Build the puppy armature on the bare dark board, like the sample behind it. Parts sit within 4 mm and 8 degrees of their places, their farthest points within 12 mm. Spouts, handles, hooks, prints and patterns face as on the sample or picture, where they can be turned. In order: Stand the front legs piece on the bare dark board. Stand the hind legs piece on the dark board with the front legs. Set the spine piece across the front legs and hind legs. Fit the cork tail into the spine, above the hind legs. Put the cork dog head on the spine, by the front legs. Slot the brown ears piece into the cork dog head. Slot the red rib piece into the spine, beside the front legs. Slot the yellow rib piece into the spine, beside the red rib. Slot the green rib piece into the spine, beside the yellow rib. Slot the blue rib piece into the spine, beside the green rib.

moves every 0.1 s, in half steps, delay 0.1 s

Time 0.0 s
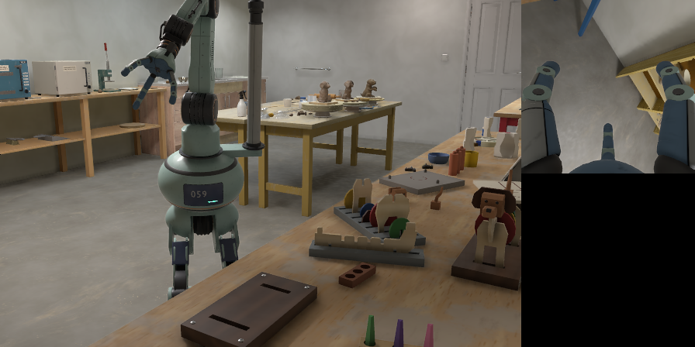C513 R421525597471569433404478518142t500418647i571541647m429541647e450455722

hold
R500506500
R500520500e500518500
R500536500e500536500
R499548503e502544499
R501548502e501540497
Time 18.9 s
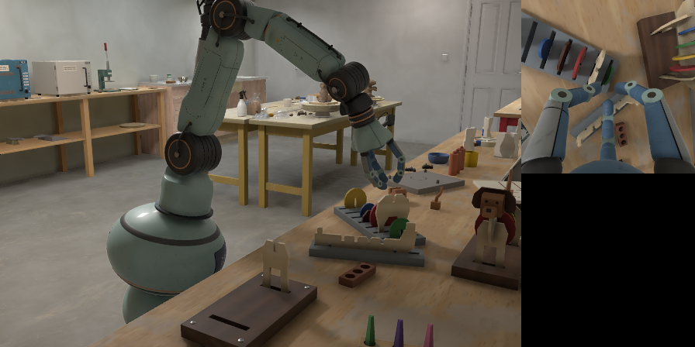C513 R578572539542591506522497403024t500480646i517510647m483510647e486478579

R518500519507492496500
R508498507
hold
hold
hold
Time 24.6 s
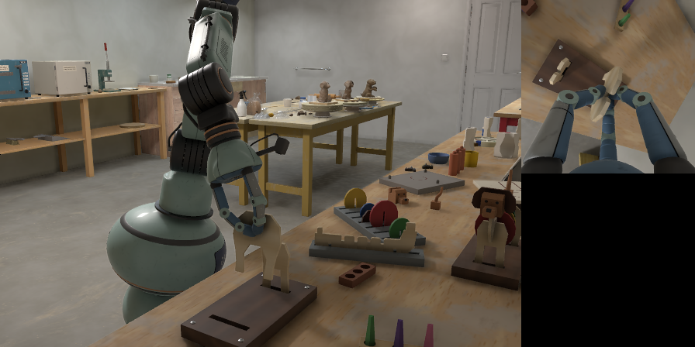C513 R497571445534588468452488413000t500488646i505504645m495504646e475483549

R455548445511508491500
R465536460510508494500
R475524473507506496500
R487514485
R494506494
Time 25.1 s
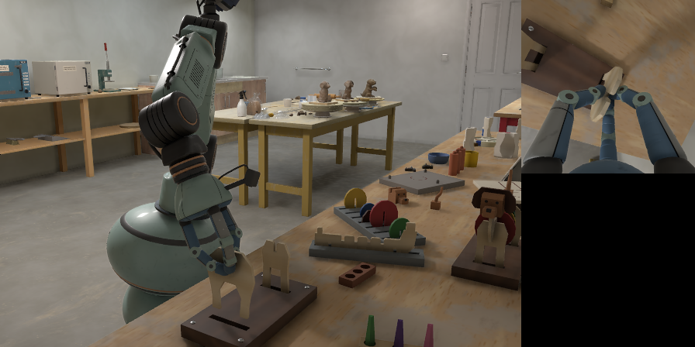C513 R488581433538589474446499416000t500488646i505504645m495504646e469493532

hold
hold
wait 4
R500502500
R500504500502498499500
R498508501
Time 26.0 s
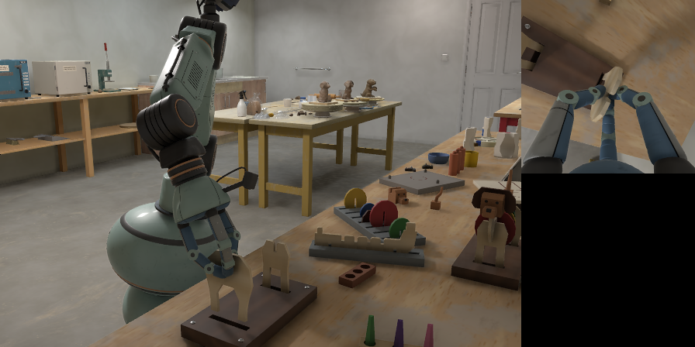C513 R487582433538589474446499416000t500488646i505504645m495504646e469493531

R498512501501500497500
R499514503
R498516501499498498500
R500520500500498500500
R500520500
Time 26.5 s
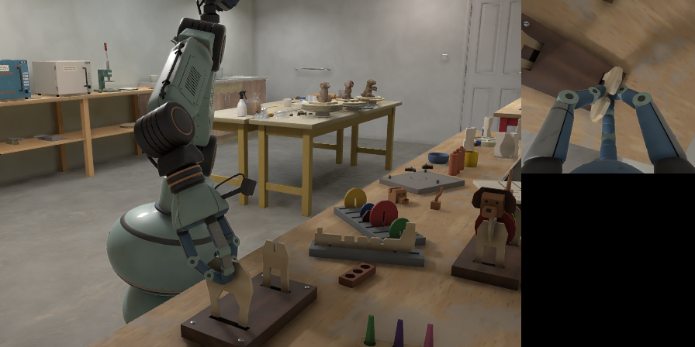C513 R487585433540588475447500415000t500488646i505504645m495504646e468495529

R500518500
R500520500
R500522500
R500520500
R500516500
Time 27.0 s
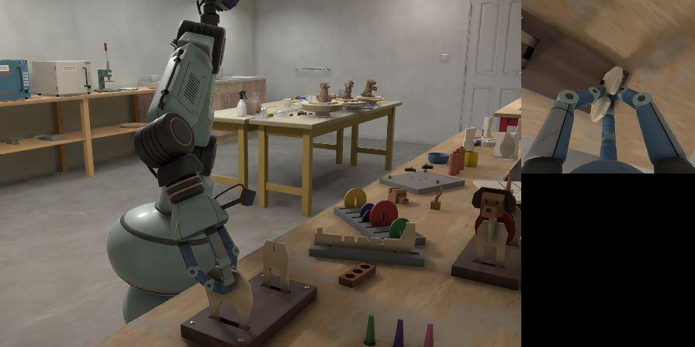C513 R487589433540588475447500415000t500488646i505504645m495504646e468496528

hold
R502516499
Rm528482473
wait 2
R502508499t500513493i484490489m516490488
R500502500500500500500t500500501i499500500m501500500
R500502500t500498500i502501500m498501500
Rt500496500i503502500m497502500
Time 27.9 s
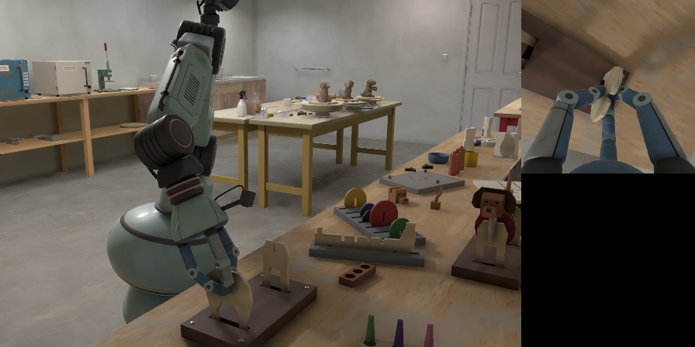C513 R487589433540588475447500415003t500487647i506505646m494505646e468496528

R502502499t500490499i510505500m489506500
R501496497t500487500i511505501m488506500
R499486498t500493500i510505501
R500474500t500499500i506503501m494502500
R506456506498500501500t500502500
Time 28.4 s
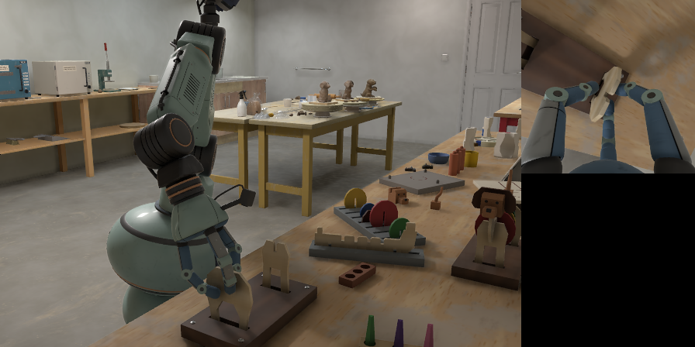C513 R487588433540588475447500415029t500475646i518511646m482511646e468495529

R514442517495498503500i502500500
R531442538490498503500
R548452555487498505500t500503500i498498500m502498500
R562468571484496509500t500506498i492495497m508495497
R567480576485496511500t500515494i480489490m520488490
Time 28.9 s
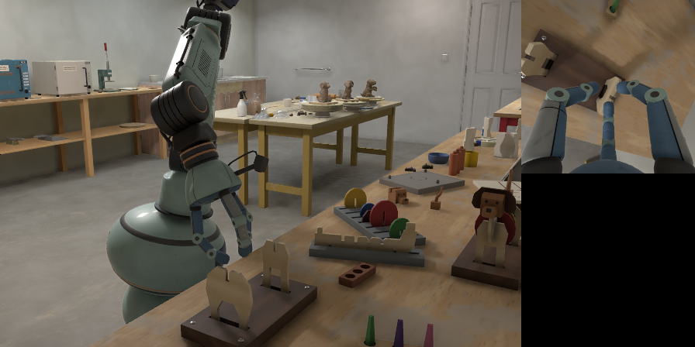C513 R495574442537587468448491415028t500478646i519511646m481511646e474484546

R571488579488496511500t500501501i500500501m500500501
R572494581491494512500t500503500i496498499m504498499
R572500581495494512500t500493503i510506505m491505505
R572504581498494513500
R574510580501492513500
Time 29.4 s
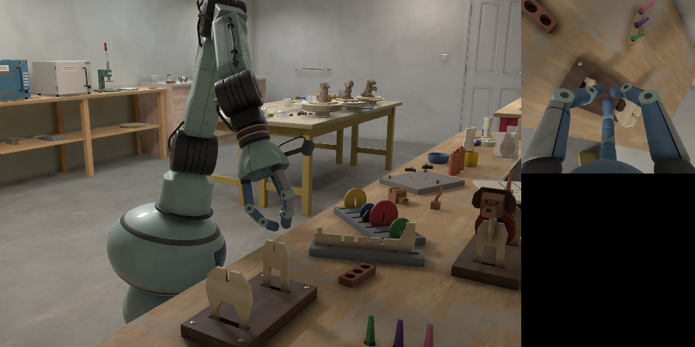C513 R512572462530587461453478414012t500484645i511507644m489507644e478478564

R573514578504492514500
R573518578508492514500
R573520578512492516500
R570522577516492516500
R573522578518492515500
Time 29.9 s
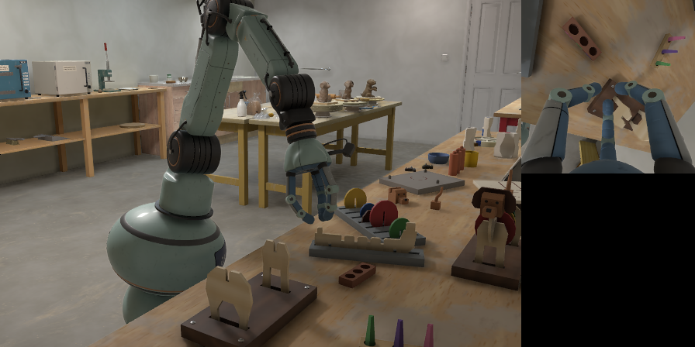C513 R532576484520592466463475410024t500480646i518510646m483510646e482477573

R573522578521492516500
R571520574525492515500
R567520568527492514500
R561520562527492514500
R548514551522494510500
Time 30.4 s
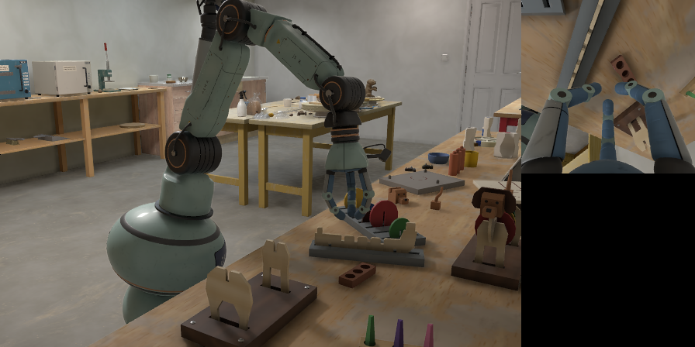C513 R551582506507599486473489404024t500480646i518510646m483510646e491481570

R532510535516496507500
R518506519511498503500
R509502508
hold
hold
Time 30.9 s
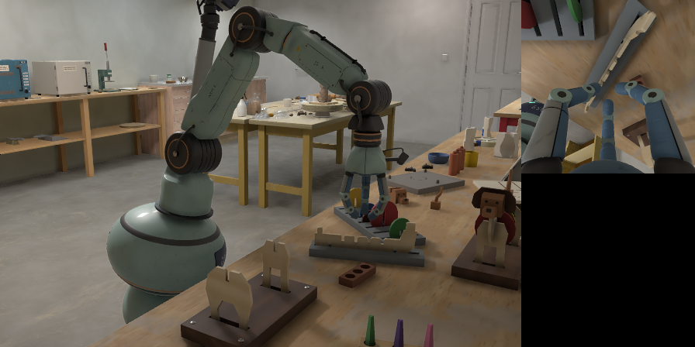C513 R559585515500600499476499403024t500480646i518510646m483510646e498485567

hold
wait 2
R500502500
R500506500
R498514501
R498522501503500501500
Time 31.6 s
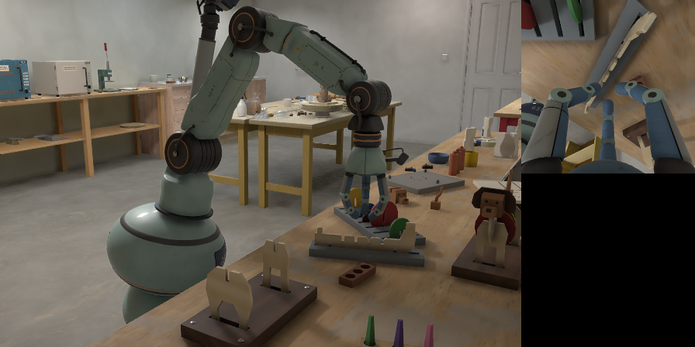C513 R559585515501600499476500403024t500480646i518510646m483510646e498485567

R498532501
R499540498
R500544500
R500546500
R500542500
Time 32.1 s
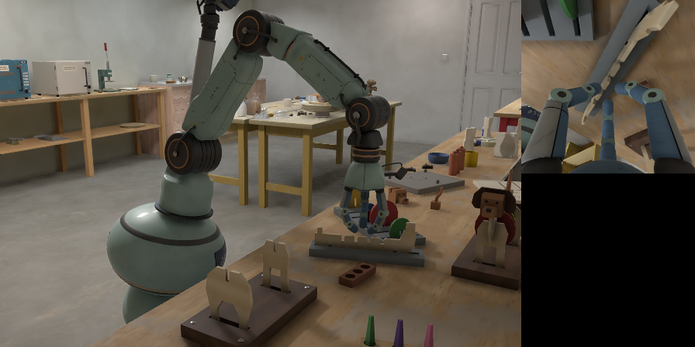C513 R558595515500600501476501403024t500480646i518510646m483510646e502489564

R500534500t500504500i496498500m504498500
R498526501
R500520500t500504500i496497500m504498500
Rt500504500i496497500m504497500
Rt500504500i496497500m504497500
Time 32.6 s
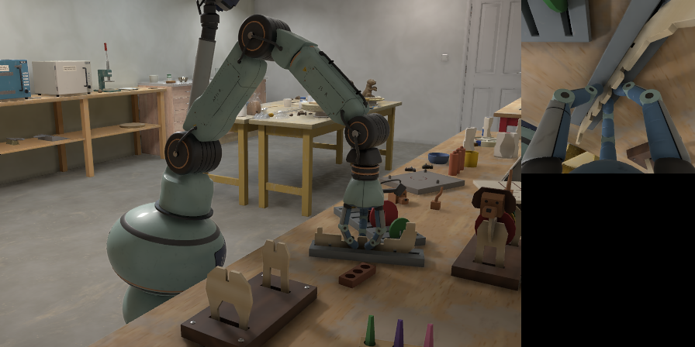C513 R558603515500600501476501403016t500484646i514508647m487508647e504490562

Rt500504500i495498500m505497500
R500500500t500499500i495498500m503499500
Rt500499500i495497500m500500499
Ri495496500
R500496500t500501500i498498499m502499499
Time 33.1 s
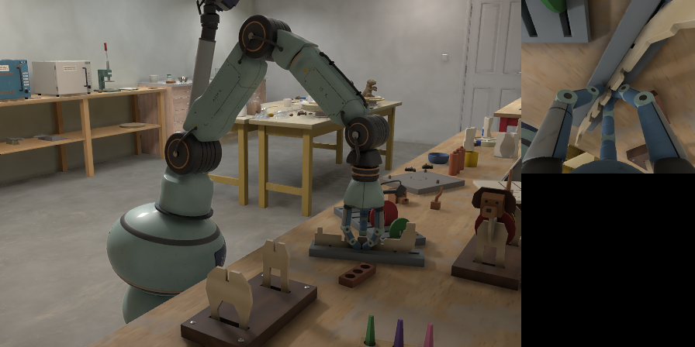C513 R558603515500600501476501403008t500485647i508506647m491506647e504491562

R500488500t500511495i487492491m514492492
R497480499t500521488i476486480m525485482
R492468493498496497500t500527482i470482471m530482473
R485458486494492494500t500525483m529483474
R477456476489486493500t500525484i471483473
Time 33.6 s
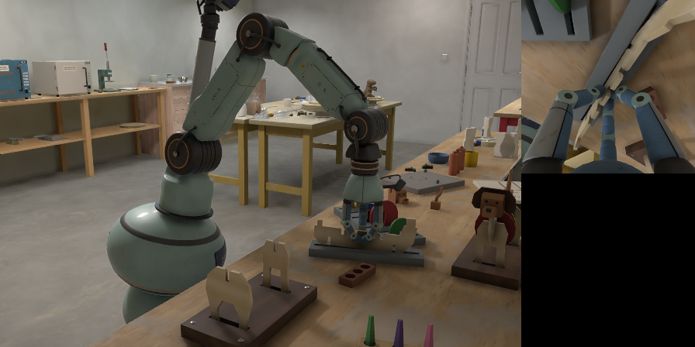C513 R558599514501600500478500403001t500488646i505503646m495504645e501489563

R467456466484480493500
R459456457482476492500
R453456451481474490500
R450456450482472492500
R448452447481470495500
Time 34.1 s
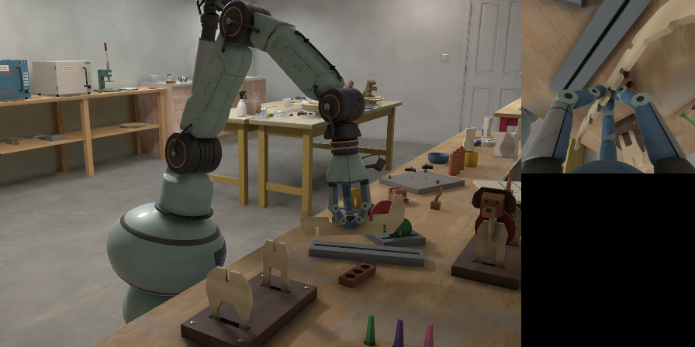C513 R549587504511598487496487401000t500488645i505504645m495504645e491481569

R446450443483470498500
R444450440484470500500
R444450440486468504500
R443454438488468507500
R442462436491468508500
